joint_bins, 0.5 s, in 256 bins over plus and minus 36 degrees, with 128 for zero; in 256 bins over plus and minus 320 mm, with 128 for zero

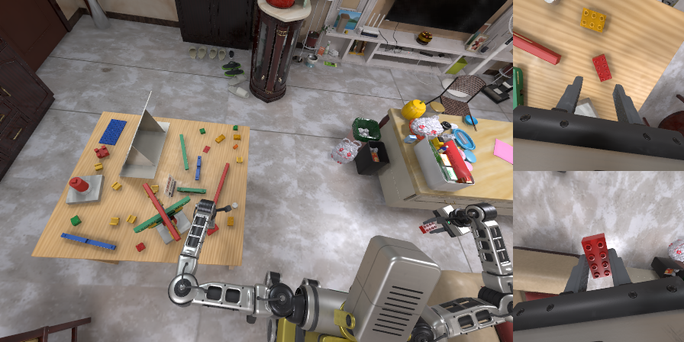R joints 126 66 -106 86 -77 107 -100, 430 -409 345, 0 1 -100, 87 50 0, 30. L joints 80 98 -89 99 92 -80 103, 317 529 136, 1 -3 -100, -98 -22 0, 48. Torso joints 374. Base. Camera 65 392 1174, 48 -2 -88, 17 -98 12

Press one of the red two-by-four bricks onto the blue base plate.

130 127 125 127 129 128 128 0 174 121 68 131 117 140 203 112 127 128 128 128
